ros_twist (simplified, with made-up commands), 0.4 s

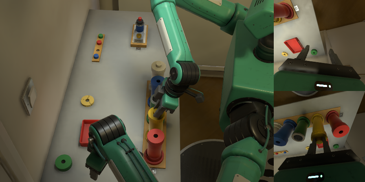R 358 136 179, 34 6 -94, -18 98 0, 22. L 474 399 210, 17 -4 -99, 25 97 0, 71. Camera 267 815 1085, 15 -63 -76, -97 -24 1

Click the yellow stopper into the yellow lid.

right_twist: {linear: {x: -0.001, y: 0.001, z: -0.035}, angular: {x: 0.00, y: 0.00, z: 0.00}}
right_gripper: {position: 0.014}
left_twist: {linear: {x: 0.000, y: 0.000, z: 0.000}, angular: {x: 0.00, y: 0.00, z: 0.00}}
left_gripper: {position: 0.071}
